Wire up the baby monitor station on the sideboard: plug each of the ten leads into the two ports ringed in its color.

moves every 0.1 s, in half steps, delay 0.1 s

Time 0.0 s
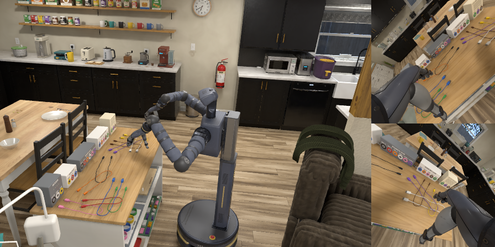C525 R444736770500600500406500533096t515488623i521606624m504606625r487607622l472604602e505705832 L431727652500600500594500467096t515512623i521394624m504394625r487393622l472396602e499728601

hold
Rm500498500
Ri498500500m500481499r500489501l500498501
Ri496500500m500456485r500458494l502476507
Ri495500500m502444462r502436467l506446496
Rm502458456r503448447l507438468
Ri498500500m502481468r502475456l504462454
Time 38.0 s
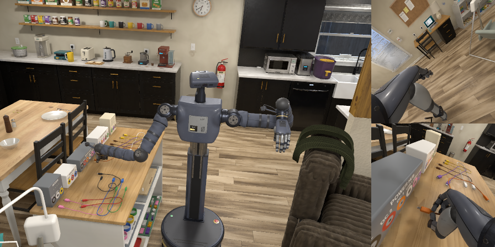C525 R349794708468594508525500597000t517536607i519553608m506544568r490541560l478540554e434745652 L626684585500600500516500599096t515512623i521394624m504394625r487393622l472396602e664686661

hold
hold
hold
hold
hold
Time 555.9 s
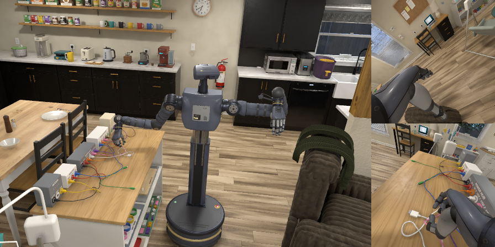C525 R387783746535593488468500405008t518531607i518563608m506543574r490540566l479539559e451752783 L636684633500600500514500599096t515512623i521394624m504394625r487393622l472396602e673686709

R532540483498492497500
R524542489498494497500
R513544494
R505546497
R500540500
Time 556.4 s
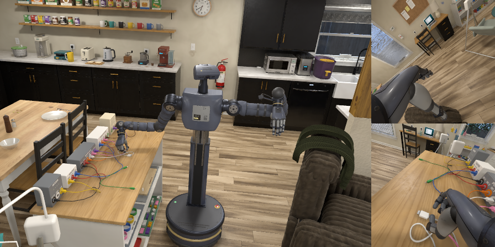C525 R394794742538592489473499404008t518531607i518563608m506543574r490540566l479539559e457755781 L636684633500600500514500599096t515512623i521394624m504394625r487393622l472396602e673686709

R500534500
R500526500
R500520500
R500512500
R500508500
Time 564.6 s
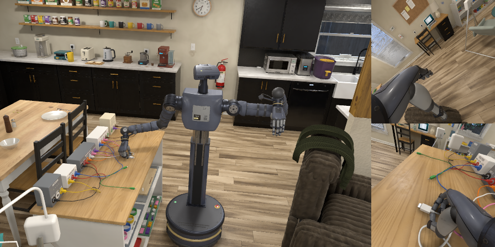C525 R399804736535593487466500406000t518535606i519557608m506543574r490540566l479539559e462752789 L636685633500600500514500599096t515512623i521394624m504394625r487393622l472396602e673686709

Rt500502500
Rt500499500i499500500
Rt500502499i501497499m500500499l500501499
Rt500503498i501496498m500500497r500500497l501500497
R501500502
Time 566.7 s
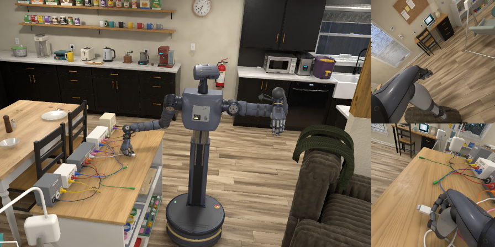C525 R404798734535593487465500406000t518536606i519553608m506544567r490541560l479540554e466751791 L636684633500600500514500599096t515512623i521394624m504394625r487393622l472396602e673686709

R500496493499530498500
R501494490498542497500
R499492488496548498500e559520480
R498494489497552499500e560522475
R496494491499552498500e557518474
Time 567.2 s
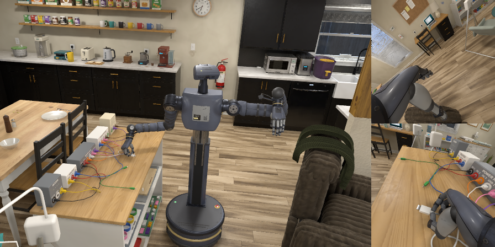C525 R404797731530592474436499424000t518536606i519553608m506544567r490541560l479540554e476754789 L636684633500600500514500599096t515512623i521394624m504394625r487393622l472396602e673686709

R493492493498550497500e548508485
R490492492496550498500e539496501
R488492493497550499500e534490511
R488492496497548499500e528490510
R489492495497546499500e522494505
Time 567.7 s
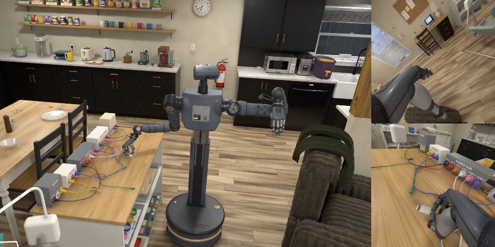C525 R401795729516591461408500461000t518536606i519553608m506544567r490541560l479540554e488755787 L636684633500600500514500599096t515512623i521394624m504394625r487393622l472396602e673686709

R492494496497536499500e515494505
R495496496499524498500e508496504
R496498498499512498500
R497498499500504500500
hold
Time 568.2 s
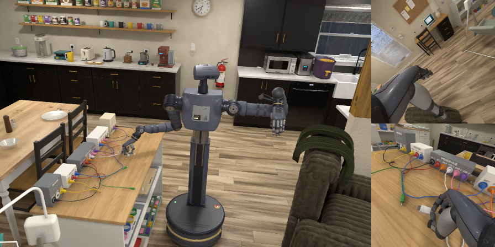C525 R399793728507590457401500484000t517536606i519553608m506544567r490541560l479540554e492754788 L636684633500600500514500599096t515512623i521394624m504394625r487393622l472396602e673686709

R500500500
hold
hold
B502500500
B507500500
B515500500
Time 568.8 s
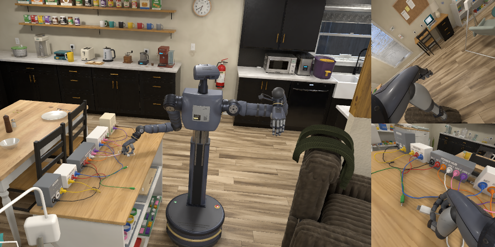C525 R399793728507590457401500484000t517536606i519553608m506544567r490541560l479540554e492754787 L636684632500600500514500599096t515512623i521394624m504394625r487393622l472396602e673686709

B523500500
B531500500
B538500501
B544500501
B550500501
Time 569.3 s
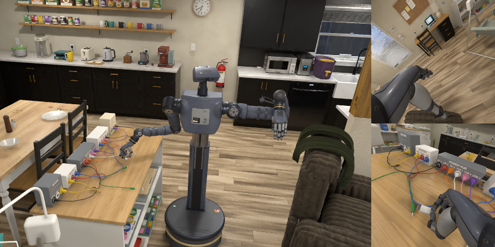C525 R396793712507590457401500484000t517536606i519553608m506544567r490541560l479540554e490754774 L634684617500600500514500599096t515512623i521394624m504394625r487393622l472396602e671686696

B556500501
B561500501
B565500501
B569500501
B571500501
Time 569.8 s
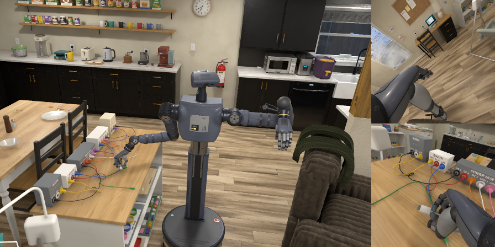C525 R392793681507590457401500483000t517536606i519553608m506544567r490541560l479540554e485754744 L630684586500600500514500599096t515512623i521394624m504394625r487393622l472396602e667686666

B573500501
B573500501
B573500501
B572500501
B570500501
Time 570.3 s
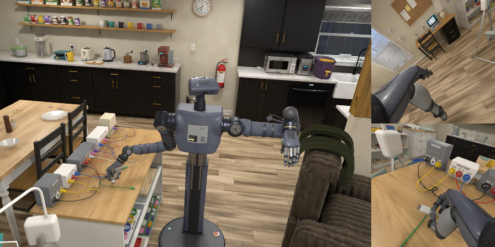C525 R387793642507590457401500483000t518536606i519553608m506544567r490541560l479540554e480754705 L625685548500600500514500599096t515512623i521394624m504394625r487393622l472396602e662686628

B567500501
B563500500
B559500500
B554500501
B548500501
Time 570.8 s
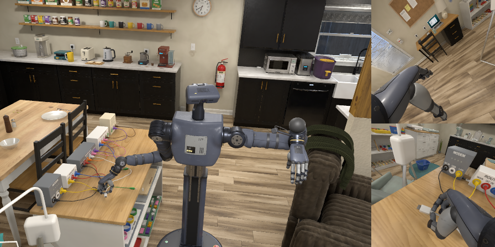C525 R382793607507590457401500483000t518536606i519553608m506544567r490541560l479540554e475754671 L620685514500600500513500599096t515512623i521394624m504394625r487393622l472396602e657686594

B541500501
B534500500
B527500500
B520500500
B512500500
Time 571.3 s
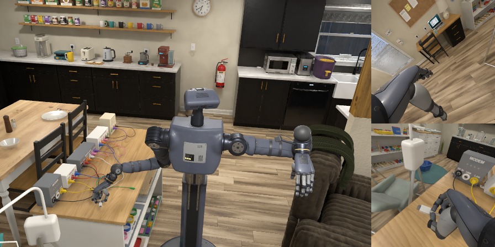C525 R380793588508590457402500483000t518536606i519553608m506544567r490541560l479540554e472754650 L618685495500600500513500599096t515512623i521394624m504394625r487393622l472396602e654686574

hold
hold
hold
hold
hold
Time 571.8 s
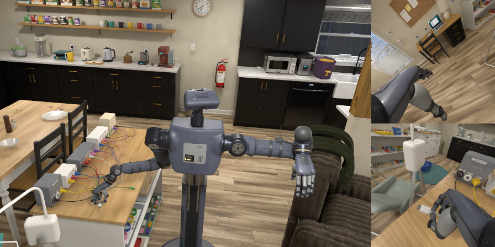C525 R379793587507590457402500483000t518536606i519553608m506544567r490541560l479540554e472754647 L618684494500600500513500599096t515512623i521394624m504394625r487393622l472396602e654686571

R497496499500502500500e496496505
R492490503500504500500e492492513
R488482508500510500500e487490516
R482478509502518499500e484492515
R478480510502526499500e485496510
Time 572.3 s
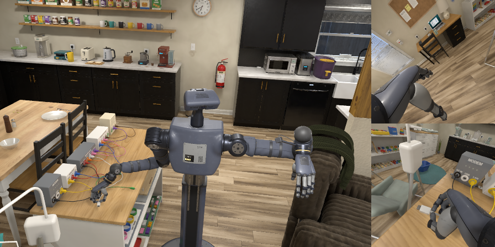C525 R377791588505590457401500488000t517536606i519553608m506544567r490541560l479540554e470753649 L618684494500600500513500599096t515512623i521394624m504394625r487393622l472396602e654686571

R475484509501536497500e486500500
R474492512502544496500e489508491
R472496512502548496500e485514481
R472498512501550497500e485522469
R472500512501550497500e480524466
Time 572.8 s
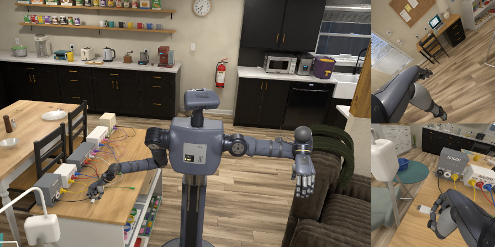C525 R370788591492591459403503525000t517536606i519553608m506544567r490541560l479540554e466754648 L618684494500600500513500599096t515512623i521394624m504394625r487393622l472396602e654686571

R469500511501550497500e473526463
R467500512502552496500t500503499e471530449
R467500512502552496500i500497499e471534435
R467500512501550497500t501504499m500501499r500501499l500501499e469532432
R466500513499550496500i501496498m500501498r500501498
